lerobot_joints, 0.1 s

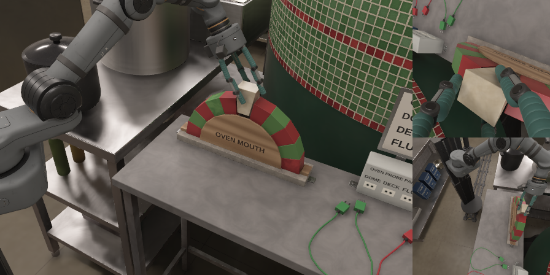R joints -15 -5 46 64 -57 75 -85, 745 74 241, 34 -43 -83, -94 -21 -27, 57. Torso joints 935. Base. Camera 243 -755 819, 32 72 -62, 92 -38 3
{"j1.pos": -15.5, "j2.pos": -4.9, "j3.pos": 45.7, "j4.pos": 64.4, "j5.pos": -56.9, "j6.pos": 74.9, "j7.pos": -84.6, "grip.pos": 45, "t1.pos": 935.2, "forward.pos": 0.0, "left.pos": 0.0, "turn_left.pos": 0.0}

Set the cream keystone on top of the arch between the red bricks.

{"j1.pos": -15.3, "j2.pos": -5.0, "j3.pos": 45.9, "j4.pos": 65.1, "j5.pos": -56.8, "j6.pos": 73.9, "j7.pos": -83.6, "grip.pos": 37, "t1.pos": 935.3, "forward.pos": 0.1, "left.pos": -0.1, "turn_left.pos": 0.0}
